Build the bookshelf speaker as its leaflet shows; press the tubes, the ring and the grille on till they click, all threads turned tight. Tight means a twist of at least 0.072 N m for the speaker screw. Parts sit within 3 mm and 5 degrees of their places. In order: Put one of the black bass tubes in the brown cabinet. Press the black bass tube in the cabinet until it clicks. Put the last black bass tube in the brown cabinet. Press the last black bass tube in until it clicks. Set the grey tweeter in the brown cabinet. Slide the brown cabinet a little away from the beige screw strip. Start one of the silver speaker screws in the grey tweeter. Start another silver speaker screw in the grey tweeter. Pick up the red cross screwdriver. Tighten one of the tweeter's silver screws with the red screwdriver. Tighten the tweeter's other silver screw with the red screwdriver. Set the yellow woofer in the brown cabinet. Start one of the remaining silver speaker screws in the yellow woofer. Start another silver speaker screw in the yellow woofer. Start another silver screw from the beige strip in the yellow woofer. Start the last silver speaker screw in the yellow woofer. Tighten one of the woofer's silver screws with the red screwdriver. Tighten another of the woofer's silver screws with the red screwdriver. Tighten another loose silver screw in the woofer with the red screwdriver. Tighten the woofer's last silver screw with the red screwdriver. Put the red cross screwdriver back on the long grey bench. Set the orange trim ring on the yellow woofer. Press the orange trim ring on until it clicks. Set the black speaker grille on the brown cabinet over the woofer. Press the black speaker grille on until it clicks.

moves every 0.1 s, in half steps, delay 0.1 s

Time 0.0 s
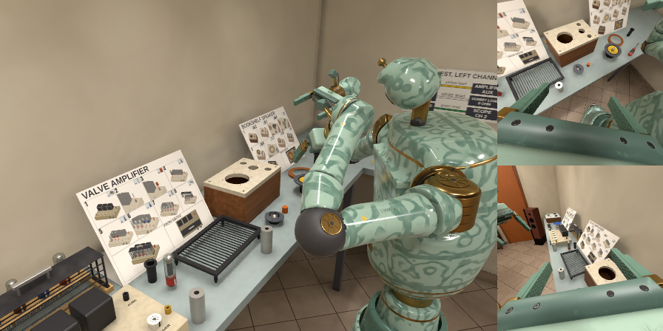C523 R548579558420525446441477577110e608635598 L544593478479574565597505526110e531590386

hold
R502492499e515490504 L502494499e504486492
R504478499e537470512 L504478499e513460484
R506462498e548450514 L506460498e520440479
R506450498e545438513 L504450499e523432480
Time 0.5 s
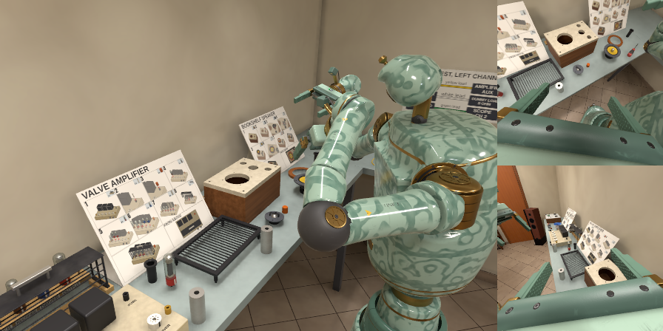C523 R549576558419525446441477577110e611632600 L545590478479574565597504526110e532586384

R502444499e541432514 L502446499501500502500e523432484
R498450501e534436511 L500450500e520440487
R497456499e529444507 L497456499500500500500e518448491
R497468499e529456500 L497468499e514460493
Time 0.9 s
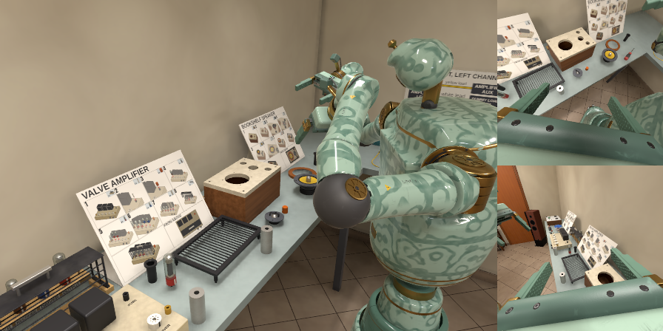C523 R549565558420525446441477577110e620617603 L545578478479573565596505526110e537571381

R497482499e527472497 L497484499e512474492
Re516490499
R500500500
hold
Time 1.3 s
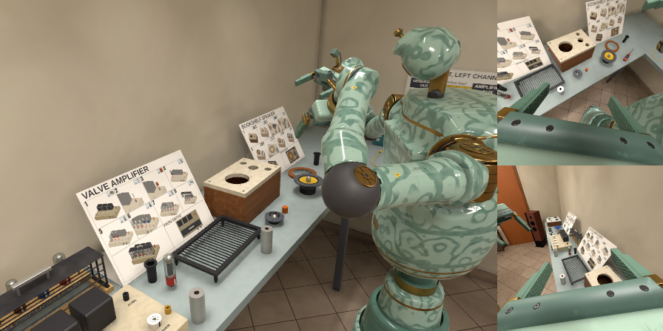C523 R548562558419525446441477577110e625611602 L544576478479573565597505526110e540566379

hold
hold
B501499495
B504497483
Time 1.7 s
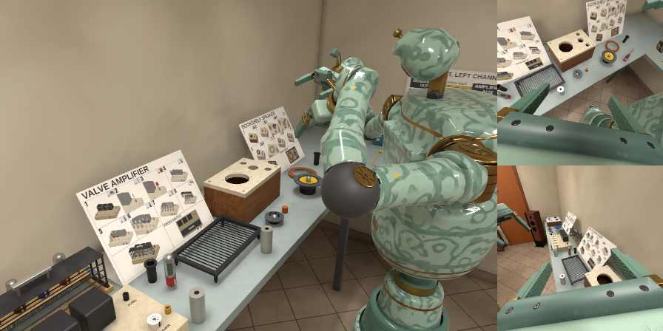C523 R548562558419525446441477577110e625611603 L544575478479573565597505526110e540566379

L499500503499500498500 B507493467
B509490453
B511488442
B513487435
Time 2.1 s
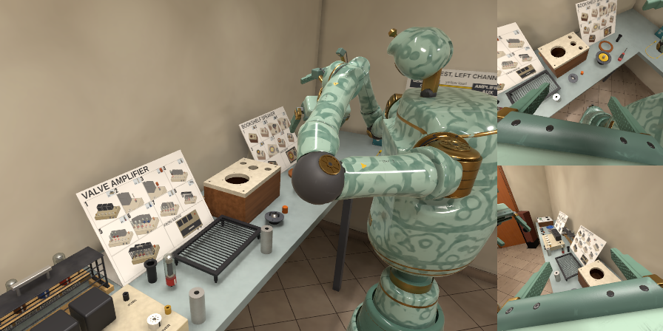C523 R556562570414525456450477584110e634611606 L543575491487574566599504515110e529566391

B514486430
B514486430
B513486433
B512487440
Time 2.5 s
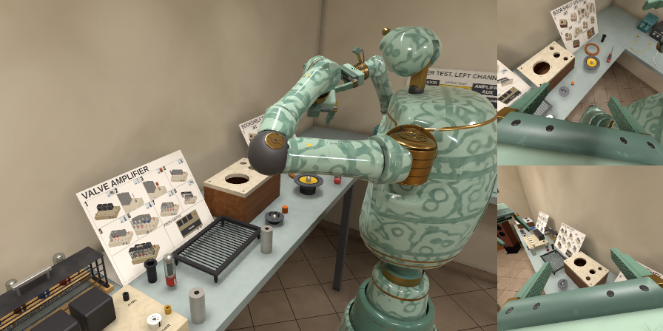C523 R573562591407525474469477592110e657611609 L543575516501574568600504494110e510566420

B510490451
B507493464
B504496479
hold
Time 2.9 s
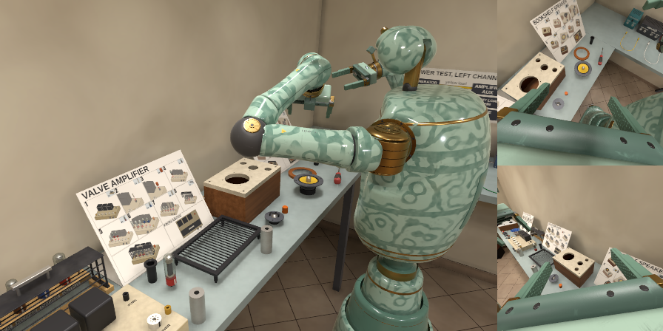C523 R586562602404525487481477595110e674611608 L547575532510574567598504480110e500566444

hold
hold
hold
hold
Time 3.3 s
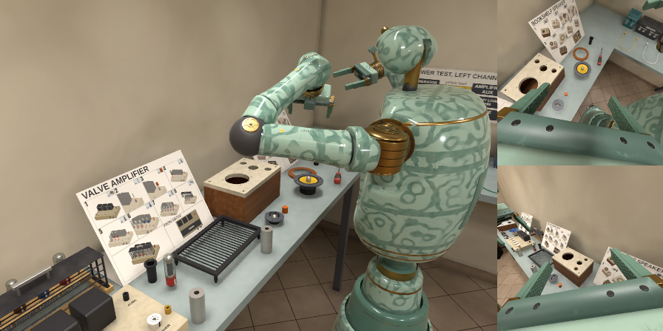C523 R587562602404525488482477596110e675611608 L547575532510574567598504480110e499566446

hold
hold
R500518516498504499500
R498540536496510495500
